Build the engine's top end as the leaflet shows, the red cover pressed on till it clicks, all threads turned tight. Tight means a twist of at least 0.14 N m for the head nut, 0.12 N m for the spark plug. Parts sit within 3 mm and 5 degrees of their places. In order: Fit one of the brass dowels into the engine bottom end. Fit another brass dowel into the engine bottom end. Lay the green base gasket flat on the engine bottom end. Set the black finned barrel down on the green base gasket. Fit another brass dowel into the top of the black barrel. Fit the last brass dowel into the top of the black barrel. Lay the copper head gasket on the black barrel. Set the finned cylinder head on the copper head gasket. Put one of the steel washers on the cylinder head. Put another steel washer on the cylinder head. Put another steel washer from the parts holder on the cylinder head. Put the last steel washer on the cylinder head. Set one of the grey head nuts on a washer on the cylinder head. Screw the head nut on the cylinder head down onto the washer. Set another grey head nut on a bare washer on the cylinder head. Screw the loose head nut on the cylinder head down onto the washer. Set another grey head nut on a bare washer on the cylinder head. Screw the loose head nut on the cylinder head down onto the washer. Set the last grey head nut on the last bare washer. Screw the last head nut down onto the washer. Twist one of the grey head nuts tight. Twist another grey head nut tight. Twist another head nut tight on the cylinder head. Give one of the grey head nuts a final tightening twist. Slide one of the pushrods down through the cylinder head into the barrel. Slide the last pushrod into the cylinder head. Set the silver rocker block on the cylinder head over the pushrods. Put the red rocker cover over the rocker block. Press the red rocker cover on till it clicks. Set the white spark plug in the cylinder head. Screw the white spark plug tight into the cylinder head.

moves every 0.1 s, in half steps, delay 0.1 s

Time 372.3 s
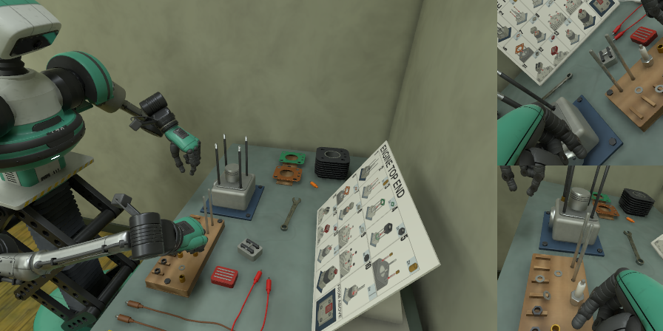C530 R457627371472592526561496579003t516534623i516560624m506543574r490540566l479539559e376600338 L450614442500600501409499542009t515470624i515435625m506457574r490460566l478461559e402606523

R502508500
R500502500500498500500
hold
hold
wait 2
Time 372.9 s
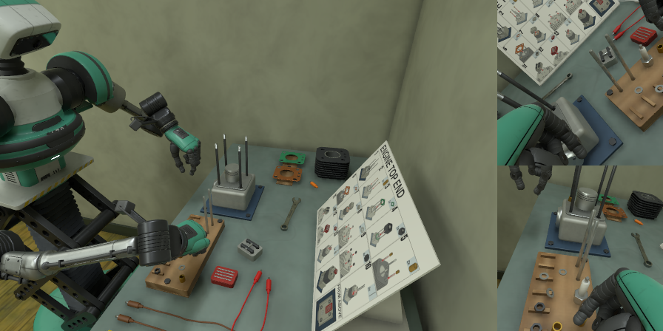C530 R457629371471592526558495582009t515529625i515564625m506544575r490540566l478539560e378600340 L450614442500600501409499542009t515470624i515435625m506457574r490460566l478461559e402606523

hold
R500500498
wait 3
R495508511
R488518521
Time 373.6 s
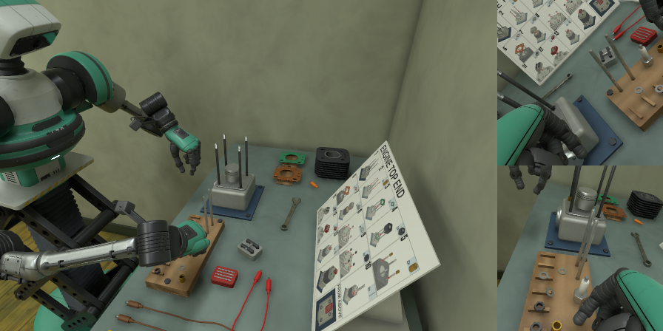C530 R457629371471592526558495582009t515529625i515564625m506544575r490540566l478539560e378600339 L450614442500600501409499542009t515470624i515435625m506457574r490460566l478461559e402606523

R485524528500498500500
R487526524
R492526517
R497524506
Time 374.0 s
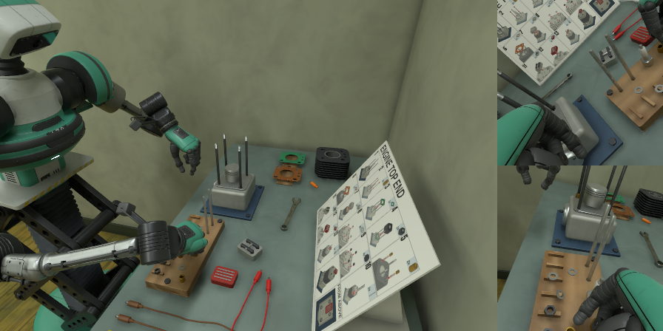C530 R454634376470592526557495582009t515529625i515564625m506544575r490540566l478539560e375603341 L450614442500600501409499542009t515470624i515435625m506457574r490460566l478461559e402606523

R498516500
hold
R500500500
hold
Rt500504500i500498500
Rt500506500i500496500
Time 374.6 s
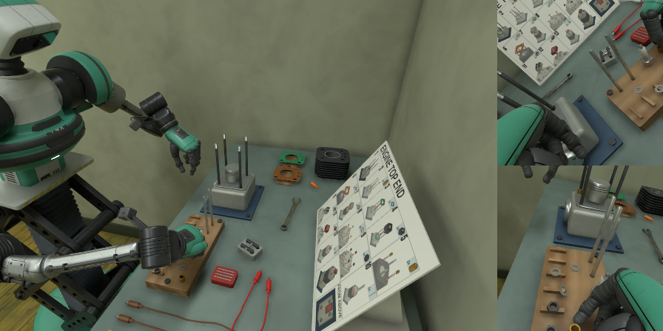C530 R454637376471592526557495582009t515529625i515564625m506544575r490540566l478539560e375604341 L450614442500600501409499542009t515470624i515435625m506457574r490460566l478461559e402606523

Rt500506500i500496500
Rt500506500i500495500
Rt500505500i501495500
Rt500504499i500497499m500500499r500500499l501500499
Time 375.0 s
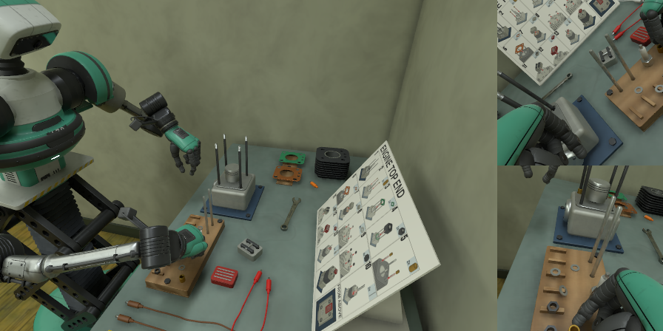C530 R454637376471592526557495582002t515535625i515560626m506544575r490540566l478539560e375604341 L450614442500600501409499542009t515470624i515435625m506457574r490460566l478461559e402606523

Rt500507497i501493497m500500497r500500497l501500498
Rt501509496i501492496l501500497
Rt501510497i501490497m500500497r500500497
Ri501491498m500500497r500500497l501500497
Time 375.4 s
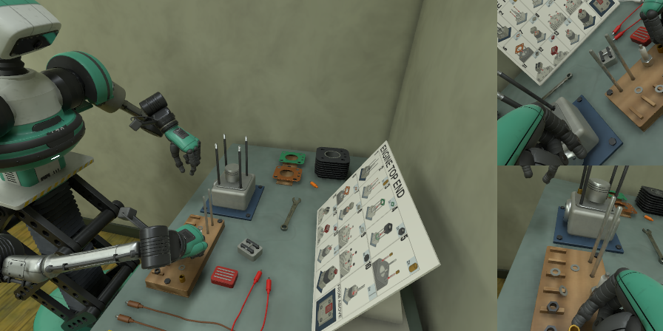C530 R454637376471592526557495582001t515535624i516559625m506544572r490540564l479539558e375604341 L450614442500600501409499542009t515470624i515435625m506457574r490460566l478461559e402606523

Rm500500497r500500497
Rm500500497r500500497l500500498
Rm500500497r500500497l500500498
R500496500
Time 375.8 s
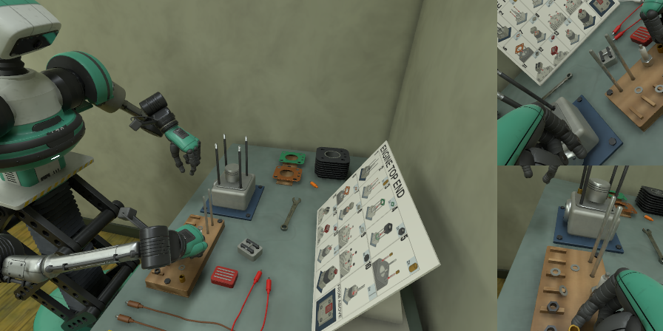C530 R454637376471592526557495582001t515536625i516559626m506544569r490540561l479539555e375604341 L450614442500600501409499542009t515470624i515435625m506457574r490460566l478461559e402606523

R497476506500504500500m500500497r500501497l500501498
R494452515500508500500
R486432536500518500500m500500497l500501498
R480420555500528500500
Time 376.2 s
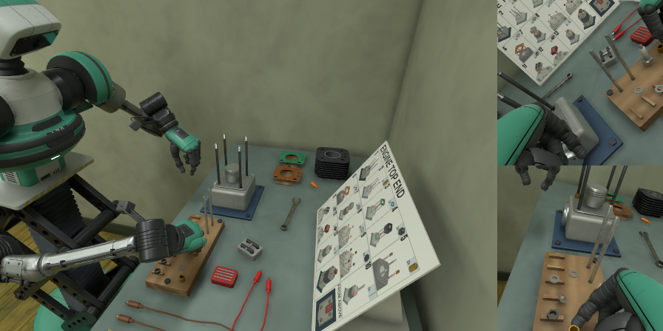C530 R453632378471592526559495581001t515536625i516559626m506544566r490540558l478540553e374604340 L450614442500600501409499542009t515470624i515435625m506457574r490460566l478461559e402606523

R479416567500534500500m500501498r500501499l500501499
R488416572502536500500
R502420574502538500500
R515422577502540500500m500500499r499502499
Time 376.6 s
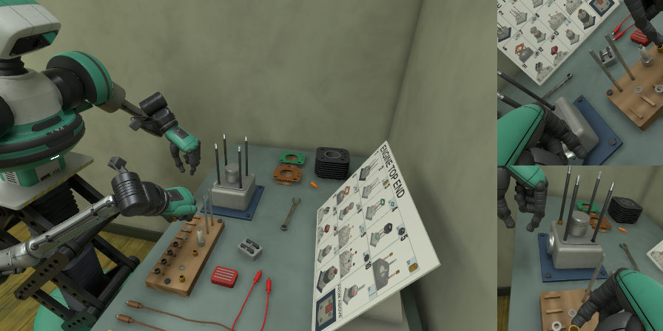C530 R450616391478592532576495565001t515536625i516559626m506545564r490541557l478541551e370606339 L450614442500600501409499542009t515470624i515435625m506457574r490460566l478461559e402606523

R527426578502540502500
R537430576502538502500
R547434575500538500500
R552438575500538500500
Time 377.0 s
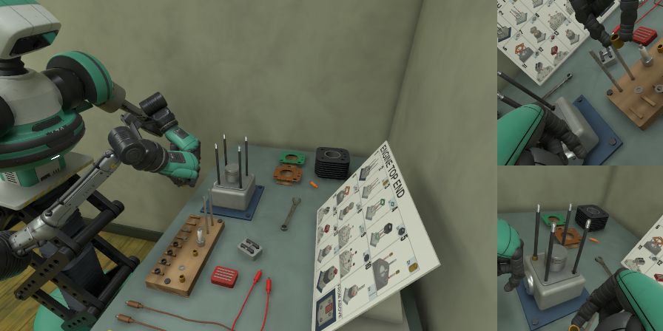C530 R456600407488592537591495542001t515536625i516559626m507545563r490543556l478542551e378604345 L450614442500600501409499542009t515470624i515435625m506457574r490460566l478461559e402606523

R560444574500536500500e566456549
R568452571502536500500e564434533
R577460564502534498500e563414521
R585466557500532498500e556416532
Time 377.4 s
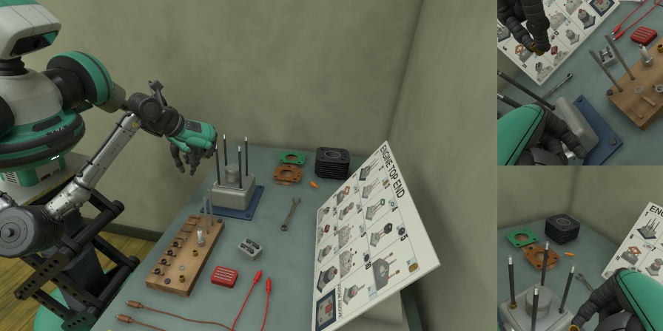C530 R469589422498592539599495516001t515536625i516559626m507545563r490543556l478542551e392594355 L450614442500600501409499542009t515470624i515435625m506457574r490460566l478461559e402606523

R580474548500530500500e546436551
R569482541500524500500e535454559
R545500527500516498500
R524514513500508498500
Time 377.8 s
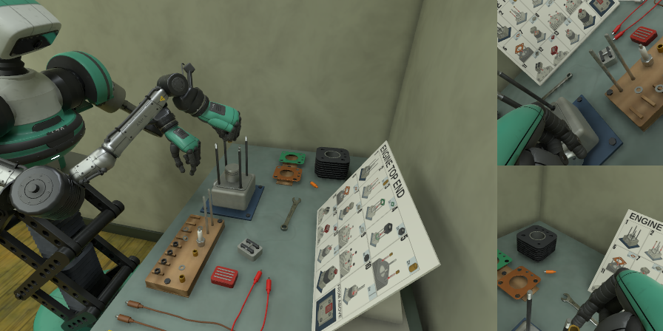C530 R486583432506592539600495496001t515536625i516559626m507545563r490543556l478542551e403579364 L450614442500600501409499542009t515470624i515435625m506457574r490460566l478461559e402606523

R508514503502504500500
R504506498
hold
hold
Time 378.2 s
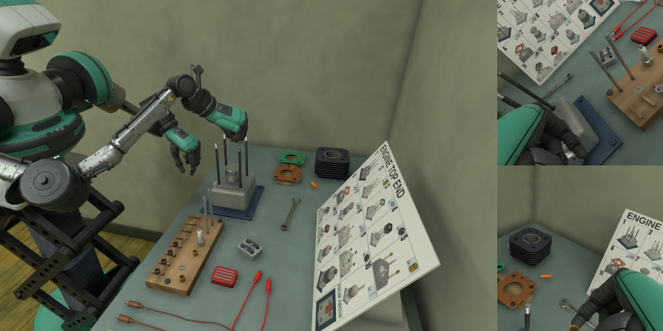C530 R489585434508592539600495492001t515536625i516559626m507545563r490543556l478542551e403579367 L450614442500600501409499542009t515470624i515435625m506457574r490460566l478461559e402606523

hold
R502502500498500500500
R504506498496500500500
R506506497496500500500
R506506497496500500500
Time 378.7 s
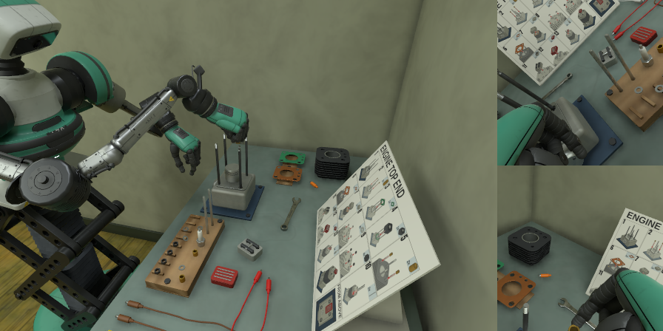C530 R490585434508592538600495492001t515536625i516559626m507545563r490543556l478542551e403579367 L450614442500600501409499542009t515470624i515435625m506457574r490460566l478461559e402606523

R502508500t502509497
R500508500
R500508500
R500508500
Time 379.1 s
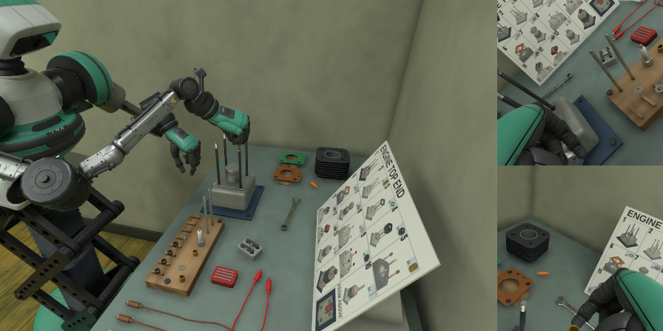C530 R491587434508593536600495492001t515536624i516559626m507545563r490543556l478542551e403579367 L450614442500600501409499542009t515470624i515435625m506457574r490460566l478461559e402606523

R500510500
R498508500
R498506500
R500502500
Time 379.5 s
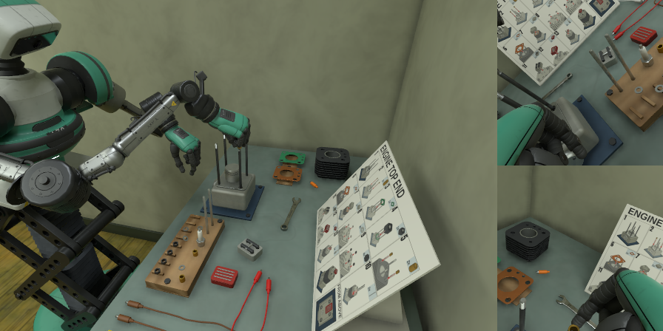C530 R491589434508593536600495492001t516536624i516559626m507545563r490543556l478542551e403580367 L450614442500600501409499542009t515470624i515435625m506457574r490460566l478461559e402606523

hold
hold
R498518500
R498538500
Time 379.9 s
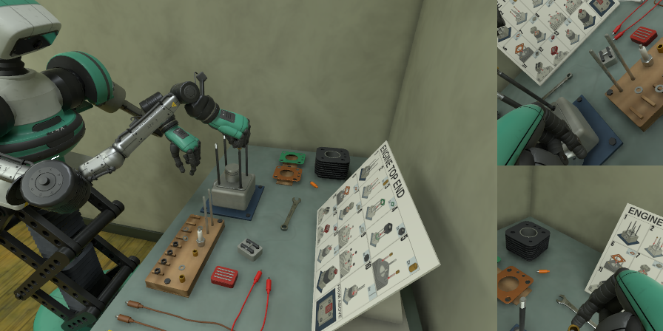C530 R491589434508593536600495492001t516536624i516559626m507545563r490543556l478542551e403580367 L450614442500600501409499542009t515470624i515435625m506457574r490460566l478461559e402606523

R500554498
R502556498
R500558498
R500558500
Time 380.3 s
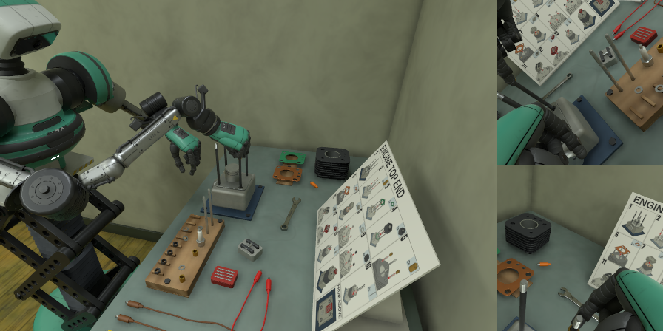C530 R491599433507593536600495492001t516536624i516559626m507545563r490543556l478542551e401585367 L450614442500600501409499542009t515470624i515435625m506457574r490460566l478461559e402606523

R500558500
R500560500e487520495
R500558500
R500554498
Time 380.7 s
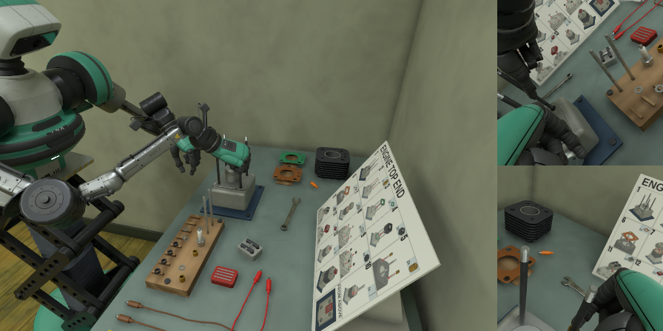C530 R491612433507593536600495492001t516536624i516559626m507545563r490543556l478542551e398590366 L450614442500600501409499542009t515470624i515435625m506457574r490460566l478461559e402606523

R500546498
R500534498
R500518500t500508498
R500506500t500505499i501494498m500500501r500500501l501500501
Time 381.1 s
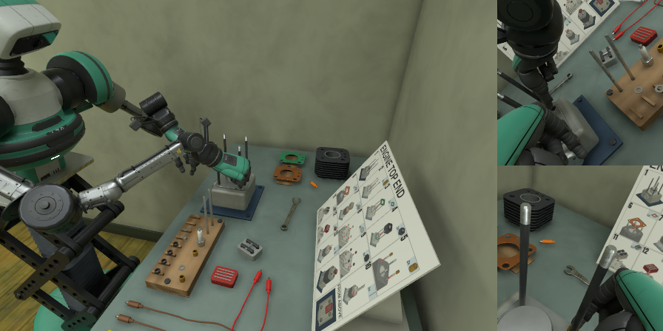C530 R491621433507593536600495492001t516536624i516559626m507545563r490543556l478542551e396593366 L450614442500600501409499542009t515470624i515435625m506457574r490460566l478461559e402606523

R500500500i501495498m500499503r500499503l501499502
Rm500499504
Rr500499503l500499502
R500502500
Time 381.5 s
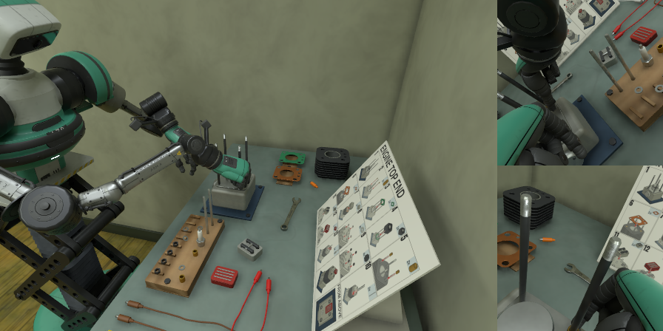C530 R491622433507593536600495492001t516535625i516559625m507544565r490542558l478541553e396594366 L450614442500600501409499542009t515470624i515435625m506457574r490460566l478461559e402606523

R500504500
R496504502
R496502504
R496500498
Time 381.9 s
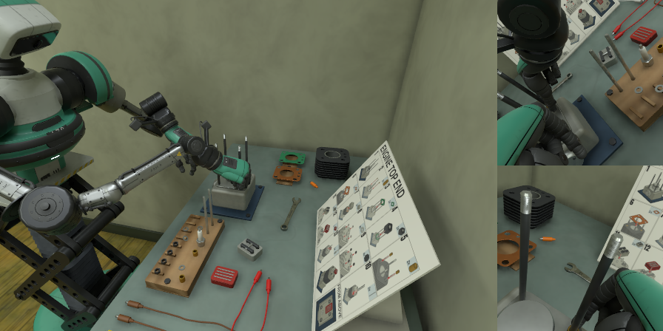C530 R491623433507593536600495492001t516535625i516559625m507544567r490541560l478540554e396594366 L450614442500600501409499542009t515470624i515435625m506457574r490460566l478461559e402606523

R497500494
R500500498
R501500506m500500501l501500501
R500498502
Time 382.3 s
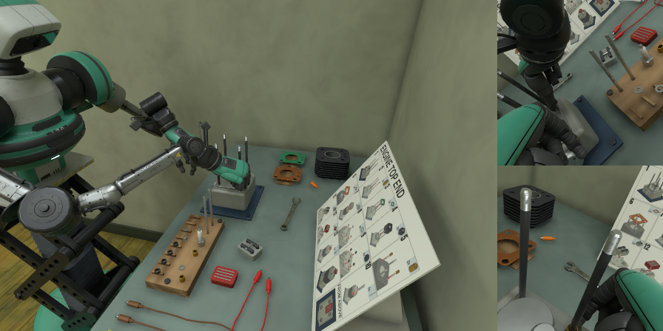C530 R490623433507593536600495492001t516536625i516559625m507544567r490541560l478540554e396594366 L450614442500600501409499542009t515470624i515435625m506457574r490460566l478461559e402606523

R501498494
R502500498
R501500506
R500500502
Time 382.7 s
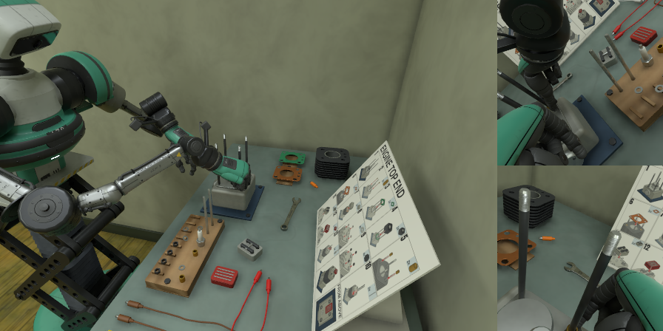C530 R491623433507593536600495492001t516536625i516559625m507544567r490541560l479540555e396594366 L450614442500600501409499542009t515470624i515435625m506457574r490460566l478461559e402606523

R501500494
R502500498
R501500506
R500500502
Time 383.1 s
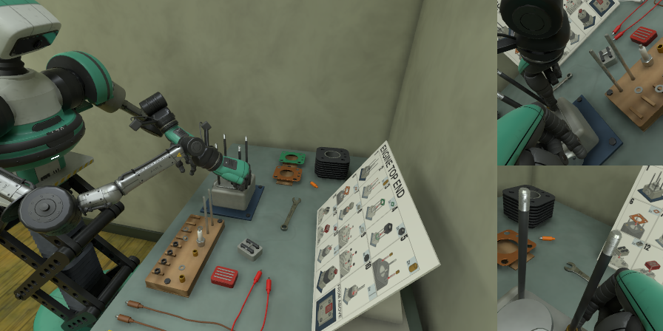C530 R491624433507593536600495492001t516535625i516559625m507544567r490541560l479540555e396594366 L450614442500600501409499542009t515470624i515435625m506457574r490460566l478461559e402606523

R502500496
R502500500
R502500504
R502500500
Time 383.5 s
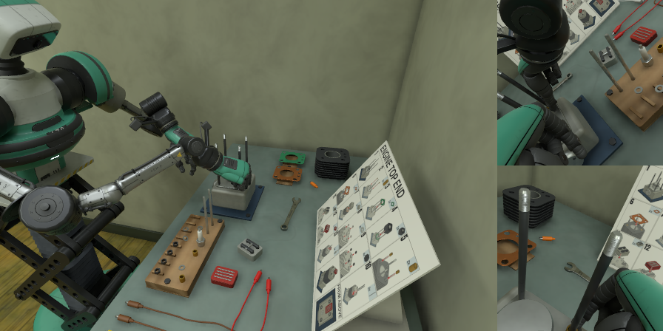C530 R491623433507593536600495492001t516535625i516558625m507544568r490541560l479540555e396594367 L450614442500600501409499542009t515470624i515435625m506457574r490460566l478461559e402606523

R502500496
R500500498t500508498i500494499l500500499
R498500500t500509497i501494498m500500499r500500499
R498500502t500508498m500500498r500501498l500501498
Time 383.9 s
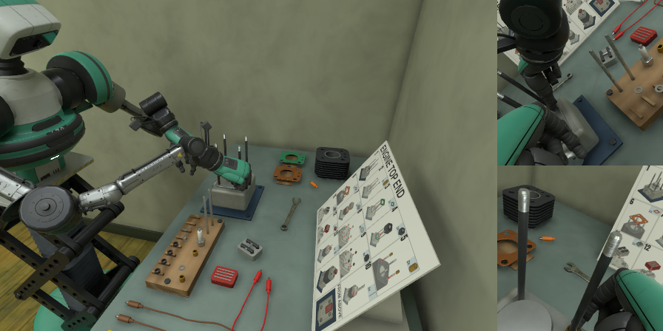C530 R491623433507593536600495492001t516535625i516558625m507544568r490541560l478540555e396594367 L450614442500600501409499542009t515470624i515435625m506457574r490460566l478461559e402606523

Rt500506499i501496499m500500499r500500499l501500499
Rl501500500
R498500500m500500501r500500501
Rr500500501l500500501
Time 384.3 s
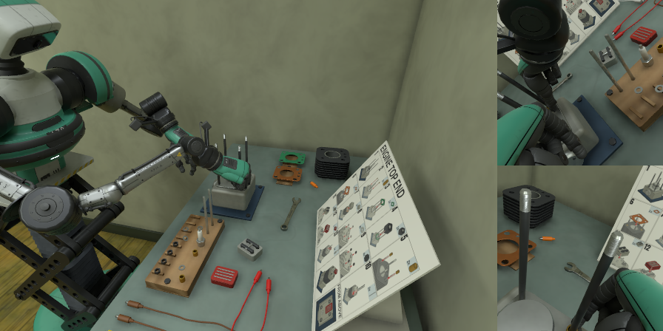C530 R491623433507593536600495492001t515535625i516559626m507544566r490542559l479540553e396594367 L450614442500600501409499542009t515470624i515435625m506457574r490460566l478461559e402606523

R500502500
Rt500504499i500496499m500500501
R500500500t500501500i500499500m499500500
R500498498t500499500i500501500m500500499l500500499
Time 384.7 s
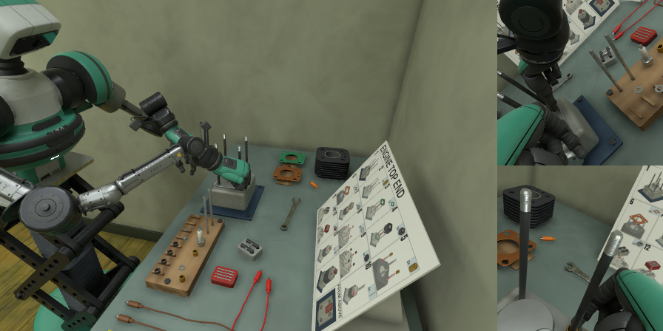C530 R491623433508593536600495492001t515536625i516559626m507544567r490542560l478540554e396594367 L450614442500600501409499542009t515470624i515435625m506457574r490460566l478461559e402606523

R499490490i500501500m500500499
R498482482t500498500i500502500
R498484484t500497500i500503500
Rt500494500i499505500m500499503r500500502l501500502
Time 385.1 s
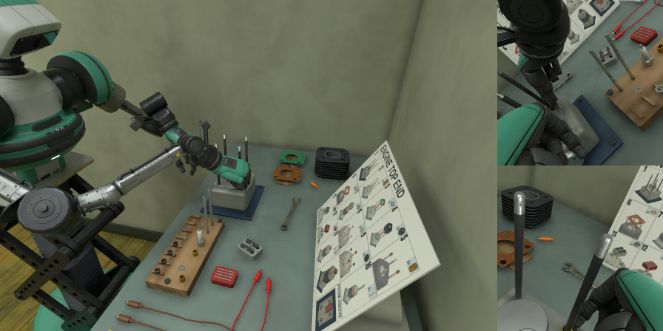C530 R490622431507593536600495492003t515534625i516560626m507544567r490542560l478540554e395594365 L450614442500600501409499542009t515470624i515435625m506457574r490460566l478461559e402606523

Rt500495499i499503499m500498504l500500503
Rt500497499m500498504
Rm500499503r500500502
R498498502m500500502r500500502l500500502
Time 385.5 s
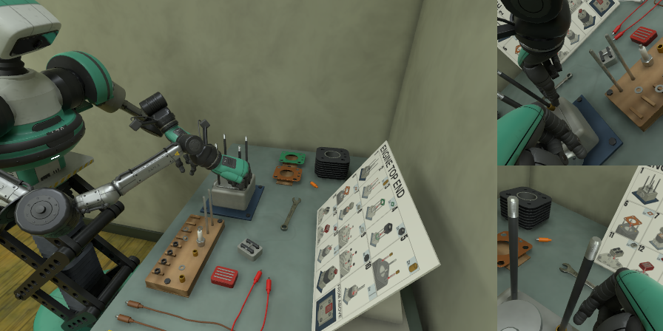C530 R490621430507593536600495492009t515529625i515564625m507542570r490542562l478540556e395594364 L450614442500600501409499542009t515470624i515435625m506457574r490460566l478461559e402606523

R499500512m500501502r500500502
R498506520r500500502
R500512518m500501502l501500501
R499516510r500499501
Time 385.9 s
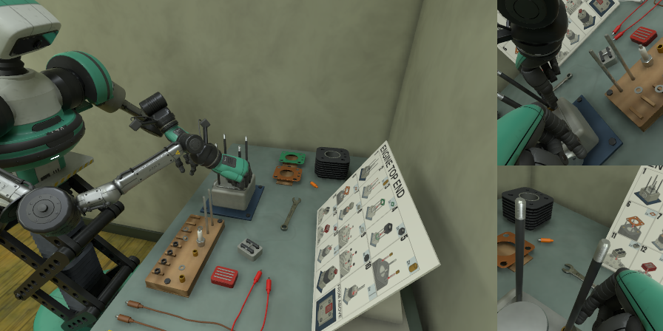C530 R490622433507593536600495492009t515529624i515564625m507543573r490541564l478540558e396594367 L450614442500600501409499542009t515470624i515435625m506457574r490460566l478461559e402606523

Rr500499501
R500504500l500499501
hold
Rr500500501
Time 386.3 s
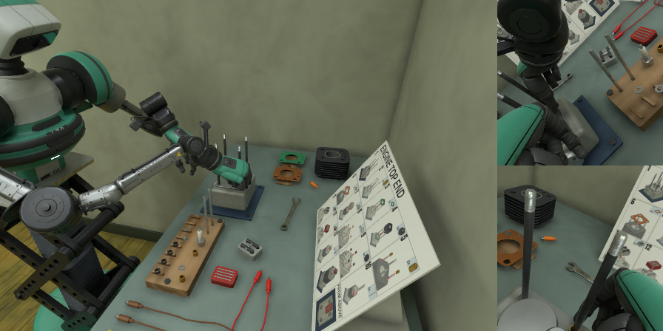C530 R490624434507593536600495492010t515529624i515564625m507543574r490540566l478539559e396595367 L450614442500600501409499542009t515470624i515435625m506457574r490460566l478461559e402606523

Rt500503500i500499500
Rt500505500i501496500l501500500
Ri500496500
Rt499505500i500496500
Rt499504500i500496500
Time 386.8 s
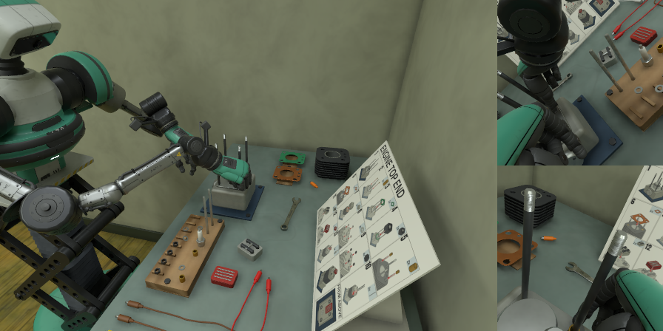C530 R490624434507593536600495492004t516533624i516561625m507543574r490541566l479539559e396595367 L450614442500600501409499542009t515470624i515435625m506457574r490460566l478461559e402606523

Rt499504500i500496500
Rt500501500i500499500
Rt500505498i501495498m499500499r500500499
Rt501509497i502491497m500500497r500500497l500500497
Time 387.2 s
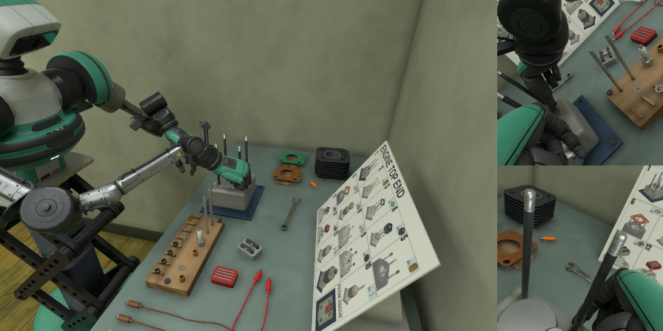C530 R490624434507593536600495492001t515535625i516560626m507543574r490541566l479539559e396595367 L450614442500600501409499542009t515470624i515435625m506457574r490460566l478461559e402606523

Rt501510497i502490497
Rm500500497r500500497
Rt500506498i500494498m500500497r500500497l501501498
Rt500504499i500496499m500500497l501501498
